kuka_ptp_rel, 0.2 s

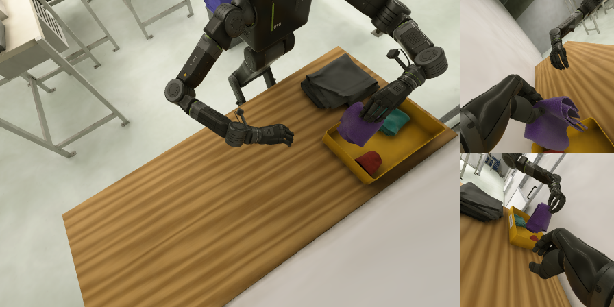R joints 13 65 -17 102 119 -53 -65, 421 -275 988, 19 40 -90, 39 81 44, 22, tips 15 29 124, 21 65 125, 4 65 125, -12 66 122, -28 67 109. L joints 71 18 -59 62 112 -67 -59, 552 -27 1081, 0 -41 -91, -1 91 -41, 5, tips 14 -31 125, 22 -52 126, 2 -50 127, -12 -48 122, -28 -49 110. Torso joints 372. Base. Camera 707 -587 1786, -41 12 -91, 54 83 -14

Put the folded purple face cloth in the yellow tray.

R: GRIP(21.4)
L: PTP_REL {A1 -0.87, A2 0.02, A3 0.06, A4 -0.08, A5 -0.21, A6 0.28, A7 -0.75}
L: GRIP(0.2)
